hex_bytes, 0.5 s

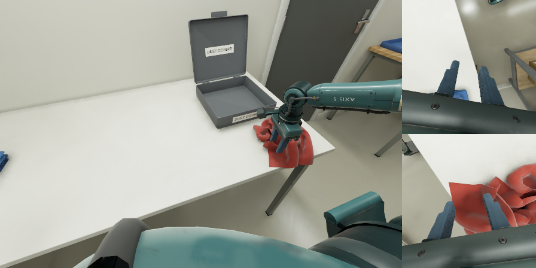R 274 488 425, 1 100 -1, -9 1 100, 46. L -364 222 120, 0 100 -1, -17 -1 -99, 32. Base. Head -20 46. Camera 1372, 0 72 70, 100 0 0

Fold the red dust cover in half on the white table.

7EC8009FF7EF808A1A949800800800800800800B62800800800800800
